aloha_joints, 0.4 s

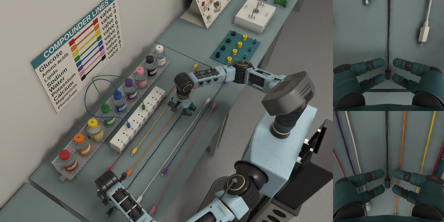R joints 62 27 -64 95 66 -104 60, 478 -93 30, 0 0 -100, 100 -1 0, 13, tips 19 -15 109, 19 15 109, -19 15 109, -19 -15 109. L joints 53 68 -52 87 77 -93 14, 483 433 27, 0 0 -100, -100 1 0, 14, tips 19 15 109, 19 -15 109, -19 -15 109, -19 15 109. Torso joints 661. Base. Camera 109 665 1281, 29 -48 -83, -85 -53 1
[0.932, 1.187, -0.901, 1.523, 1.345, -1.622, 0.241, 0.12, 0.019, 0.015, 0.109, 0.019, -0.015, 0.109, -0.019, -0.015, 0.109, -0.019, 0.015, 0.109, 1.084, 0.468, -1.110, 1.659, 1.146, -1.813, 1.048, 0.12, 0.019, -0.015, 0.109, 0.019, 0.015, 0.109, -0.019, 0.015, 0.109, -0.019, -0.015, 0.109, 0.661, 0.000, 0.000, 0.000]

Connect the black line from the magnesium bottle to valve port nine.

[0.917, 1.185, -0.906, 1.518, 1.340, -1.603, 0.240, 0.12, 0.019, 0.016, 0.109, 0.019, -0.014, 0.109, -0.019, -0.014, 0.109, -0.019, 0.015, 0.110, 1.066, 0.469, -1.121, 1.659, 1.131, -1.794, 1.048, 0.12, 0.019, -0.014, 0.110, 0.019, 0.015, 0.110, -0.019, 0.014, 0.109, -0.019, -0.015, 0.109, 0.660, 0.000, 0.000, 0.000]
